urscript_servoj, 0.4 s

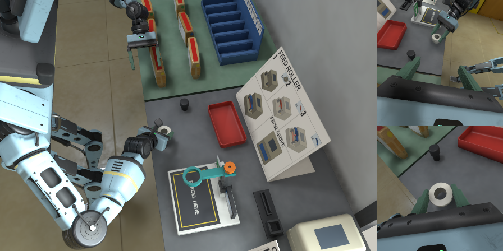R joints 59 55 -71 120 -142 33 19, 446 -124 820, 47 61 -64, 79 -61 0, 54. L joints 117 58 -116 118 -45 30 -69, 418 115 950, 0 -81 -58, -100 1 -1, 93. Torso joints 444. Base. Camera 439 -758 1875, 9 52 -85, 98 -18 -1
servoj([1.0370, 0.9589, -1.2424, 2.0931, -2.4799, 0.5802, 0.3270]) # right
rq_move(131) # right
servoj([2.0473, 1.0070, -2.0287, 2.0531, -0.7809, 0.5191, -1.1962]) # left
rq_move(39) # left
set_torso([0.444])
set_base([0.000, 0.000, 0.0000])

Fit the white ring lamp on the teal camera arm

servoj([1.1093, 1.1377, -1.1629, 2.2323, -2.4049, 0.6399, 0.4399]) # right
rq_move(153) # right
